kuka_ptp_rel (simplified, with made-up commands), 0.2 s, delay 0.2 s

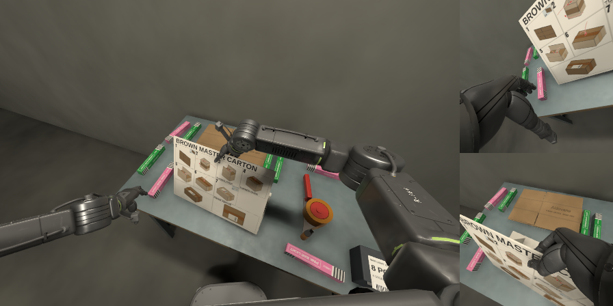R joints 68 28 -82 96 58 -64 112, 538 16 256, -15 67 -73, 79 -36 -50, 0, tips 13 31 104, 18 41 105, 5 41 103, -10 40 102, -23 39 91. L joints 66 80 -103 132 20 -53 80, 398 285 193, 0 0 -100, -100 0 0, 81, tips 13 10 103, 18 -89 104, 3 -90 105, -11 -90 102, -24 -88 86. Torso joints 842. Base. Head -4 48. Camera 133 -4 749, 66 -4 -75, -6 -100 0

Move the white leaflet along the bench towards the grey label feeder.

R: PTP_REL {A1 3.75, A2 0.27, A3 0.51, A4 1.05, A5 3.43, A6 -2.22, A7 0.44}
R: SET_little({little_x -2.1, little_y 0.2, little_z 0.5})
L: PTP_REL {A1 0.12, A2 0.08, A3 0.06, A4 0.12, A5 0.21, A6 -0.08, A7 -0.14}
SET_torso({t1 -1.0})
